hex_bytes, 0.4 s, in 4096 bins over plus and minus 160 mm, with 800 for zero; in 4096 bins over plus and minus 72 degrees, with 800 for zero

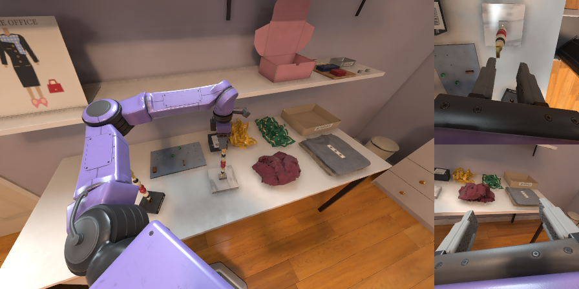R 530 385 -117, 3 12 99, 92 -38 2, 94. L 20 424 434, 0 100 0, 7 0 -100, 34. Head 34 45. Camera 1544, 0 71 71, 100 0 0

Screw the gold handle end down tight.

80080080180080080000065CA5D725800800800A48800800
